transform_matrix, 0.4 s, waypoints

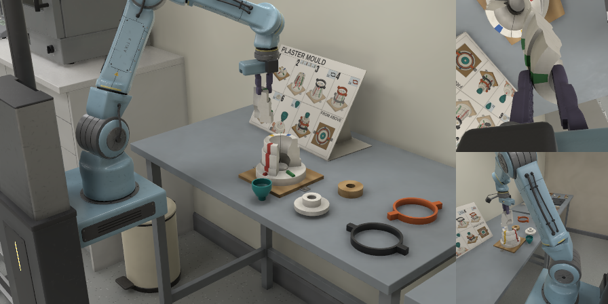R 482 -205 1123, 0 0 -100, -95 31 0, 20. Base. Camera -694 -1514 1714, 56 72 -41, 78 -63 -4
matrix: -0.313 -0.950 -0.004 0.482 -0.950 0.313 0.002 -0.205 0.000 0.005 -1.000 1.123; gripper: 0.020
base: 0.000 0.000 0.000

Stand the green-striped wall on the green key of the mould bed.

matrix: -0.773 -0.634 -0.004 0.490 -0.634 0.773 0.005 -0.261 0.000 0.006 -1.000 1.147; gripper: 0.000
